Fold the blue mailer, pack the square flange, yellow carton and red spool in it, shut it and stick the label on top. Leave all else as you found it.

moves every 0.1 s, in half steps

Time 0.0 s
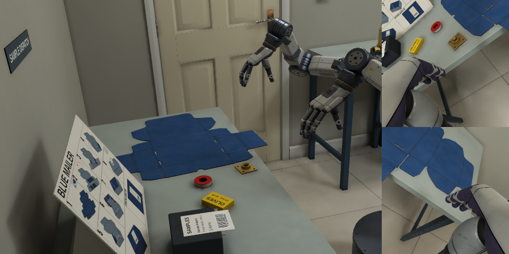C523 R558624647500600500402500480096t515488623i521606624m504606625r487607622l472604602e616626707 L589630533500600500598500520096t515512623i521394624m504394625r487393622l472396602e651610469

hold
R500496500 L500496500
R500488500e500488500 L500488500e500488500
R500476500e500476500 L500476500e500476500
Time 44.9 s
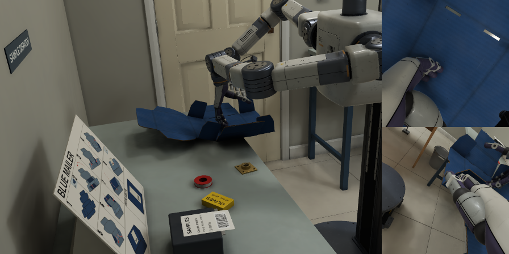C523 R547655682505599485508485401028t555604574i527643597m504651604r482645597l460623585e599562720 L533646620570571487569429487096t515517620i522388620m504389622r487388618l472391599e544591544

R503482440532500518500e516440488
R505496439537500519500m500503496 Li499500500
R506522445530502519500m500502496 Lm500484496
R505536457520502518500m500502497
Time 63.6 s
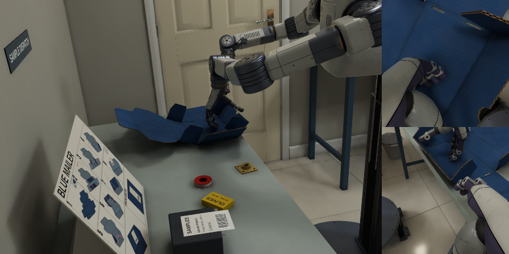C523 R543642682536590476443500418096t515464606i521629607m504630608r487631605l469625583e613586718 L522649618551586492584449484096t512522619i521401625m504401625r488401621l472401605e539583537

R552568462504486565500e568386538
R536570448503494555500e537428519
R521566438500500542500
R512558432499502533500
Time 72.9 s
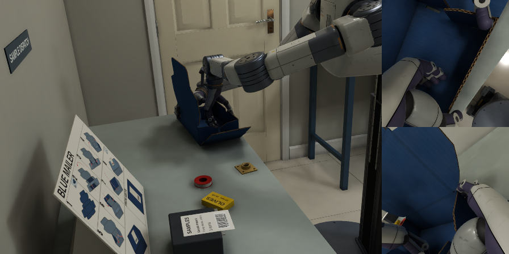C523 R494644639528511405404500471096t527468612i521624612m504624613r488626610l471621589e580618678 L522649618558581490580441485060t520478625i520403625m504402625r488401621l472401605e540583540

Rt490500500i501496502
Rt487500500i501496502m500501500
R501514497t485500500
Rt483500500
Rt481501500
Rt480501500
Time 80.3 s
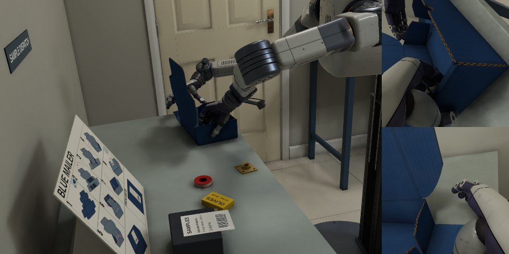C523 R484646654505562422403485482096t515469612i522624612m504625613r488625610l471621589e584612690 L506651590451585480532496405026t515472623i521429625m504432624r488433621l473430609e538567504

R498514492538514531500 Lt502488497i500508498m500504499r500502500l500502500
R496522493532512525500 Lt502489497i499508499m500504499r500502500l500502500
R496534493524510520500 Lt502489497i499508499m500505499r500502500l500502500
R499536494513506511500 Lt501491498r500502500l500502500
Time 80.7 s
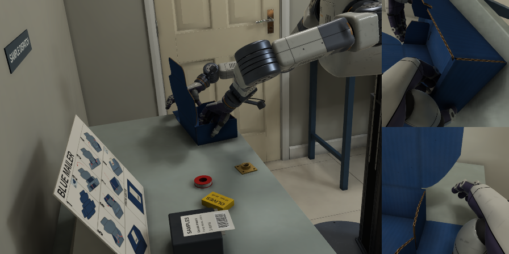C523 R483652653487577437405471485096t515469612i522624612m504625613r488625610l471621589e592615692 L507651591451585480532496405020t515468623i521432625m504434624r488435621l473433609e538567504

R501528497505502504500 Lt501495499i500505499m500502500l500502500
R500518500 Lt501498500i500503500r500501500
Lt501500500i500501500m500501500
Lt500502500i500501500m500501500
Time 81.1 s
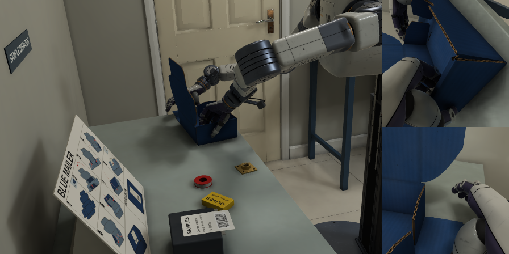C523 R483654653486578438405471485096t518468611i522624612m504625613r488625610l471621589e592616691 L507651591451585480531496405022t515469623i521431625m504434625r488436621l472434609e538567504

Rt497501501 Lt500502500i500501500
Rt496501501 Lt500499500i500502500
Rt495502501 L496502498501502506500t501488497i500506498m500503499
L493502497503502512500t503477492i500513497m500506498
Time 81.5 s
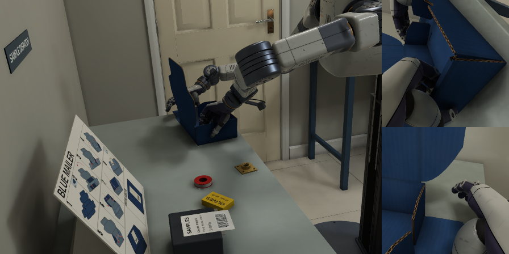C523 R483654654486578439405472485096t518468611i522624612m504625613r488625610l471621589e592616691 L506651590448584481531498405020t515468623i521432625m504435625r488436621l472434609e538568504

Rt494502501 L495502496506504513500t503476491i500513496m501507498
Rt493502501 L498502497510508508500t503476491i499515496m501509497r500502500l500502500
L501502497511510507500t503476490i499516495m500509497
Rt493502501 L501502497511510507500t503475490i499517495m500510497r500502500l500502500
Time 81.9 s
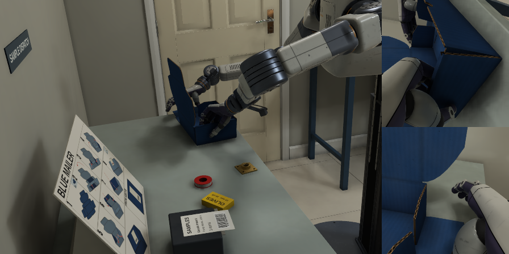C523 R483654653487578439405472485096t517468611i522624612m504625613r488625610l471621589e592616691 L506651590442581490526506403015t515465622i521434625m504436625r488438621l472436609e540572499

L500502496511510507500t503474489i499517495m500511496r500502500l500502500e514514473
Rt493503501 L502500496511510507500t503478491i500514495r500503500
Rt493503501 L502500496511510507500t503478490i500514495r500505498
Rt493503501 L501502497511510507500t503478490m501509496r500506498
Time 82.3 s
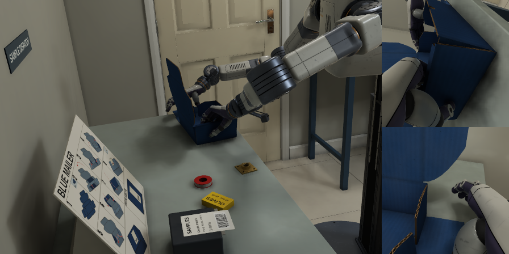C523 R483654653487578439405472486096t516468611i522624612m504625613r488625610l471621589e592616691 L506651589437578501518515403008t516461621i521438624m504438624r487439622l472437609e544576493

Rt493503501 L501502497511510507500i499514496m501511496r501506498l500502500
L501502497510508508500r501506498
L499502498503502505500r501506498l501503499
Rt493503502 L498502501497494502500
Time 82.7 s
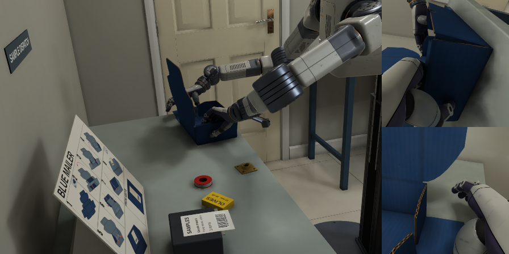C523 R483654653487578439405472486096t515469611i522624612m504625613r488625610l471621589e592616691 L506651588435576506514519403005t516460621i521440624m504440625r488440621l472437609e547580489

Rt493504502 L498502504493492500500
L498502504490492499500
L498504504490492499500
L496506505493492500500t502479492i499512496m500510496r500506498
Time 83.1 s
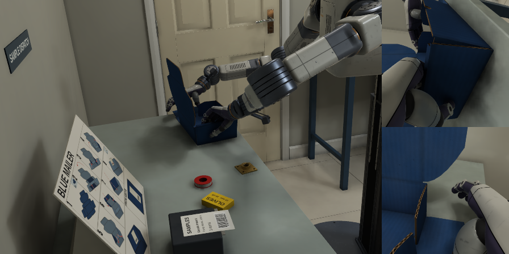C523 R483654653487578439405472486096t515469611i522624612m504625613r488625610l471621589e592616691 L506651589435576497519512403004t516460621i521441624m504441624r488440621l472438609e544578493

L498506504496494500500
hold
Lt503478490i500511496r501506498
hold
Lt503479491i500510496m501509496
L497512502499500503500t502481492i500508496m501508496
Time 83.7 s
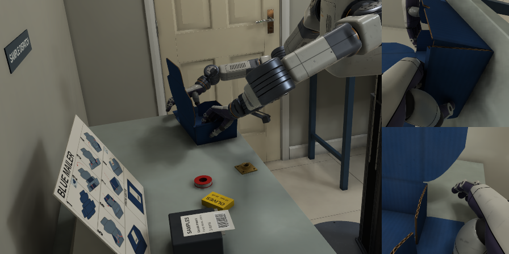C523 R483654653487578439405472486096t515469612i522624612m504625613r488625610l471621589e592616691 L506651589435576495521511403004t515460622i521442624m504441625r488441622l473439609e543577495

L497518502499500505500t502483493i500507497
L498522501499500505500t502484494
Rt494503501 L498528501499500505500t502485494i500506498m500507496e502518508
L498532501499498505500t502486495m500507497e503522510
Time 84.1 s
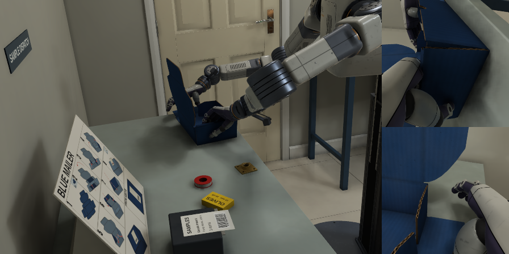C523 R483653653486578439405472485096t514469612i522624612m504625613r488625610l471621589e592616691 L506652589431572494520511403004t513461622i521442624m504442624r488441622l472439609e544579495

Rt495502501 L497534499498498504500t504483494i499507498m500504499r500503499l501500500
L497538499496500505500t504483494
L497542499494500506500
Rt496501500 L497544499t505483494i500506498m500504498
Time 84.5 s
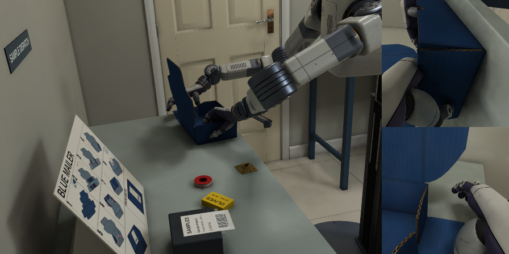C523 R484653653486578439405472485096t514470612i522624612m504625613r488625610l471621589e592616691 L507652589429570494521512403004t512461622i520442624m504442625r487441622l473438609e544581496

L497540499
Rt496500500 L496532500491498501500t505484494
Rt497500500 L496520500488494496500
L494508501487490494500
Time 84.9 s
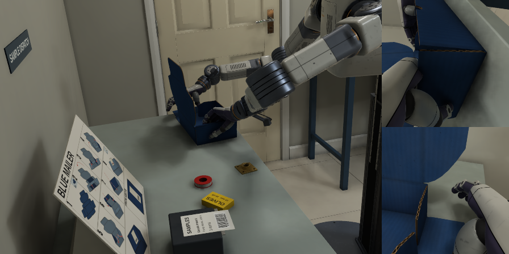C523 R483653653486578439405472485096t515469612i522624612m504625613r488625610l471621589e592616691 L507653589432573490523508403005t512461622i520442624m504441625r487441622l473438609e543579497

Rt496500500 L494500501490490495500i500506498
L496500500493494497500l499500500
L496502500497498499500t504483493i500507497m500505498
hold
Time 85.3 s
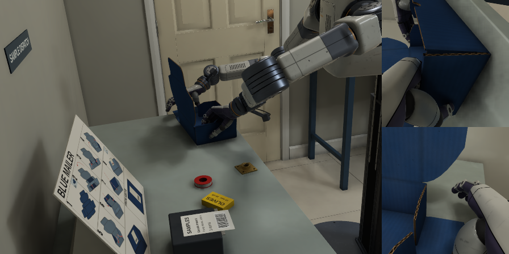C523 R483654653487578439405472485096t516468611i522624612m504625613r488625610l471621589e592616691 L506652589435574484527503404005t513461622i521442624m504441624r487441622l472439609e541577500

hold
R507510500499502503500t494501500 L497502499500502500500
R514510501499506503500 L499502498500504500500
R520510502498508501500t494501500 L499502498500506500500
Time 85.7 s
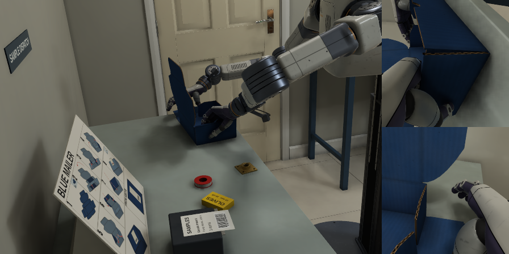C523 R484653654485578439405472488096t514470612i522624612m504625613r488625610l471621589e594616692 L506652589435574485525503403005t513461622i521441624m504441625r487441622l472439609e541577499

R523512503498508501500 L499502498500508500500
R525512503499508503500t495499499 L499502498500508500500
R528514504499508503500t496498499 L499502498500510500500
R531514505499510503500e540500516 L499502498500510500500
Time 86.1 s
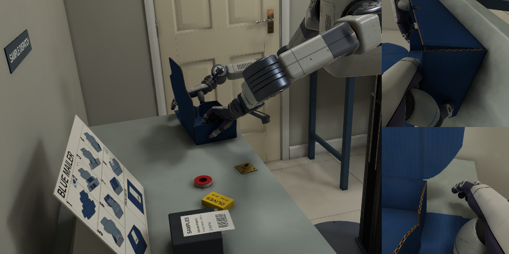C523 R489653655481578440404472494096t515470613i522624612m504625613r488625610l471621589e600615695 L506652589434574490518503402005t513460622i521441624m504441625r487441621l472439609e542576498

R532512502499510503500t496497498 L499502498502510499500t503484494i500509497m501506498
R532512502499512503500 L499502498502512499500t502487496i500507498m501505498r500502499
R532512502499512503500 L499502498500512500500t502485495i499509498m501506498
R532510502498510501500t495498498 L499502498499512498500t502484494i499510497
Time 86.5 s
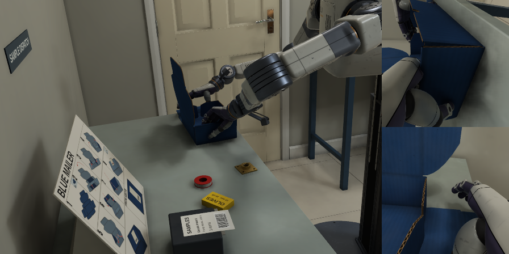C523 R494654656475578442404472503096t515469612i522624612m504625613r488625610l471621589e608614699 L506652589433574496510503401005t513460623i521440625m504441625r487442621l472439609e542575495

R531510500498510501500t495497498 L499502498499510498500i499511496m500507497
R529508501499510503500t495497498 L499502498500510500500t502483493e500490496
R529508501499510503500t495497497 L500502500500510500500t501485494i500510496
R528510500498510501500t494497497 L500502500500510500500t501483493i500511496
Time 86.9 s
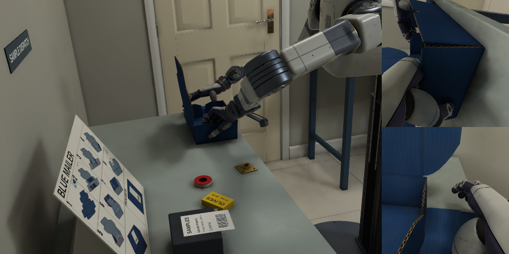C523 R500654657471577444405471510096t515468611i522624612m504625613r488625610l471621589e615613701 L506652589433575501502503400004t513460622i521440625m504441625r487442621l472439609e542572494

R525510499500508500500t494497497e529504499 L498502501500508500500t501487495i500509497m500507498r501501500
R521508499500506500500 L497502499500508500500t501484494i500511496
R517508501501506502500t493498497 L497502499500506500500t501483493m501507497
R512508500t492497497 Lr500502499
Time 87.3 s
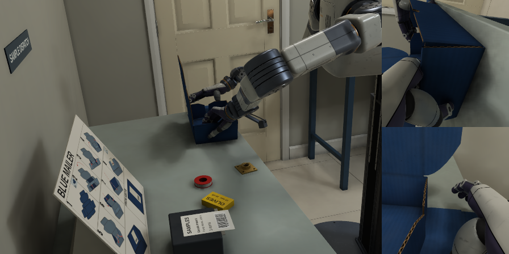C523 R503654657468578446405471515096t514467610i522624612m504625613r488625610l471621589e620614700 L506652589433574504497503400004t513460623i521440625m504441625r488441622l472439609e542571493

Rt493497497
Rt493497497
R503510501500500500500t497496496
Rt498496495
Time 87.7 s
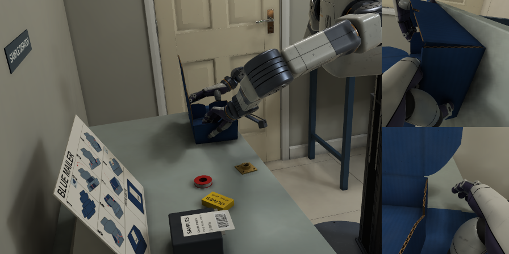C523 R503654657468578446405471516096t514465609i522624612m504625613r488625610l471621589e621615699 L506652589433574504497503400004t513460623i521440625m504441625r488441621l472439609e542572493

Rt500496495
Rt500496495
Rt495497496
R506504499500502500500t496497497 L500502500500502500500
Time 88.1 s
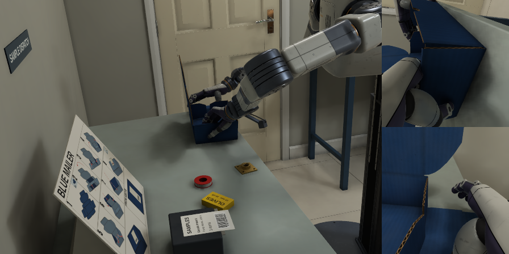C523 R504654657468578446405471515096t515463605i522624612m504625613r488625610l471621589e621615699 L506652589433574504497503400004t513460623i521441625m504441625r488441621l472439609e542572493

R512504500500504500500 L499502498500506500500
R516504500500506500500 L501502497500508500500
R518504499498506501500 L501502497500506500500
R518500499499506503500t500499500 L499502498500506500500
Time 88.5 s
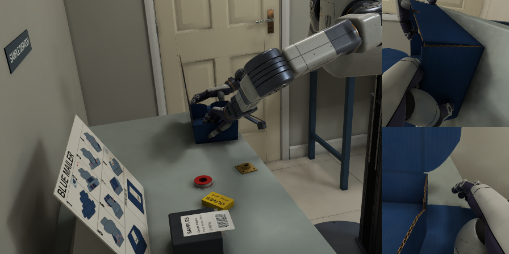C523 R507655657465577447406471520096t512463605i522624612m504625613r488625610l471621589e626617697 L506652589433574507492503400004t513460623i521440625m504441625r488442621l472439609e543571492

R518500499501508502500t502503504 L500502500500508500500
R515500498500508500500t503504505 L500502500500508500500i499512496m500508497r500501500
R511500498500506500500t502504505 L500504500500506500500
R507500500
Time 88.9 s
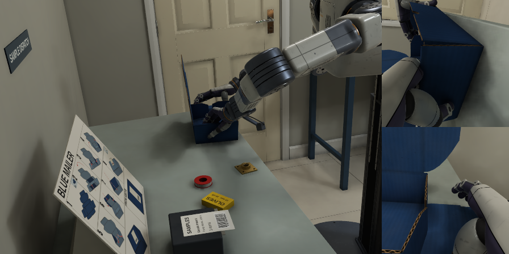C523 R510655656462577449407471524096t514467610i522624612m504625613r488625610l471621589e631621692 L506652588434574511488503401004t513460623i521440625m504442625r488442621l472439609e543570492

Rt501502502
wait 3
Rt500501500
R500500500 Lt500483493
R502498499
hold
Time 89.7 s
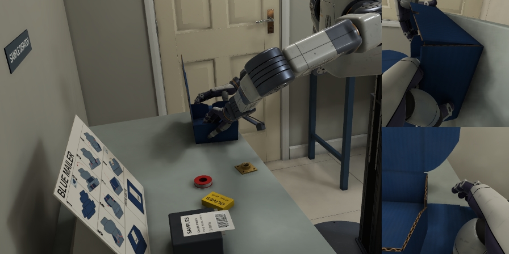C523 R511654656462577449407471524096t515469611i522624612m504625613r488625610l471621589e632621692 L506652588434574511488503401004t513460623i521441625m504442625r488442622l472439609e543570492

hold
hold
R502502499500502500500 L500502500500502500500
R506502499 L500502500500504500500
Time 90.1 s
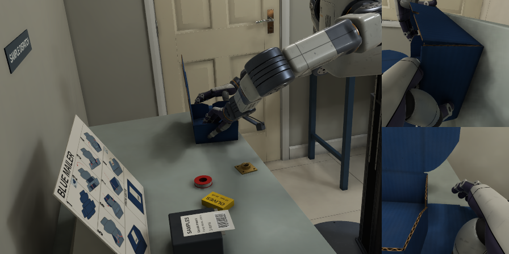C523 R511655656462577449408471525096t515469611i522624612m504625613r488625610l471621589e632621691 L506652588434574511487503401004t513460623i521440625m504442625r488442622l472439609e543570491

R509500499500504500500 L500502500500506500500
R510500501500506500500 L500502500500506500500
R511500498
R508500498500502500500 L500504500500504500500
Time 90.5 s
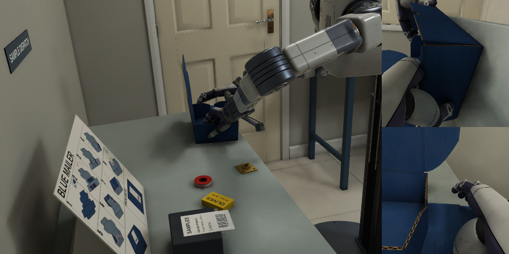C523 R513654656460577450408471527096t515469611i522624612m504625613r488625610l471621589e636623688 L506652588434574513484503401004t513460623i521440625m504442625r488442622l472439609e543570491

R503500501500502500500 Lt499484493i499512495m500508496
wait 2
L498502501
L500500500
hold
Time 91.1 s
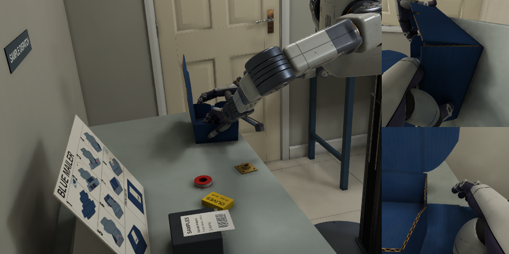C523 R513654656460577451409471528096t515469611i522624612m504625613r488625610l471621589e636623687 L506652588435574513483503401004t512461623i520441625m503442625r488442621l472439609e543570491

Lt499483493m501508496r500500501
hold
R500498500t500502501i500497502m500496503r500495503l501496504 Lt499486494i500510496m501507497
R500478500t500508506i500489508m500487509r500487509l501489510 Lt500494498i500504499m500503499r500500499
R500454500t500511507i500489508l501489510 Lt500501500i500499500m500499500l500499500
R506456510502504503500i500489508m500487508r500488508l500489509 Lt500503500i500497500m500497500r500497499l500497500
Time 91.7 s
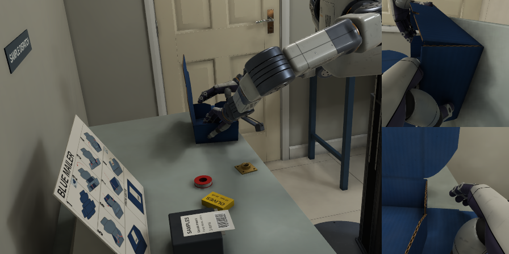C523 R513650656460577451409471528096t515476616i521616618m504615621r488615617l472612597e636623688 L506652588435574514483503401006t513462623i521440625m504441626r488442622l472438609e543570491

R513472525505510509500t500506503i500488506m500487504r500488505l500491506 Lt500504500i500495500m500495500r500495500l500495500
R516486535506512510500t500504502i500487505m500487502r500487503l500488507 Lt501516501i500485500m500485500r500485500l500489501
R518490538505510511500t500505503i500487503m500489501r500488501 Lt502525502i500478501m500478500r500479500l499482501
R517494536503510510500t500507504m500487501r500488500l501494503 L497500502500494500500i500484500r500483500l499483500
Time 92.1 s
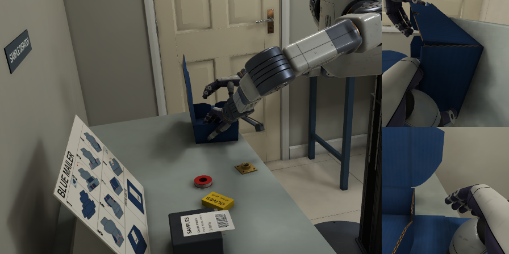C523 R516645663451576457413464533096t515483620i521601625m504600625r488600622l472599605e643623685 L506652588435574514483503401035t513476624i521425625m504427626r487427622l472426610e543570491

R517496536505510509500t500510504i500486500m500487500r500488500l501491504 L494500506499486498500r500489500l501488499
R516496537504508507500t500512503i500487500m500488500r500488500l501491503 L495498508499482498500
R517498539503506505500t500510501i500488500m500488500r500488500l500491502 L495498508499480498500t501502500
R518500538502504503500t500513500i500494500m500495500r500490500l500494501 L497500507498486492500
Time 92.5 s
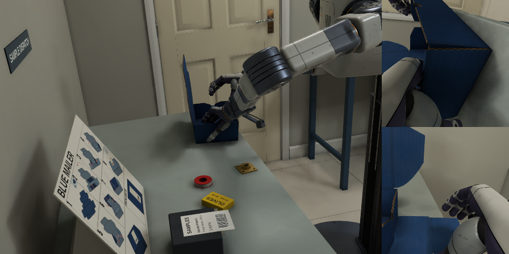C523 R520644671445574462417458537073t515496625i521585625m504584625r488585622l473588609e649620685 L505652589435575505495503400057t514489625i521418625m504417625r487417622l473415609e542570494

R518500538502502503500t500511500i500495500m500495500r500495500l500495500 L498500508497492488500
R518502538t500512500i500495500m500497500r500497500l500495500 L497500507495496484500
R516506537t500512500m500497500l500496500 L500504504495496484500
R515508533t500506500i500496500m500498500 L499502505495496484500
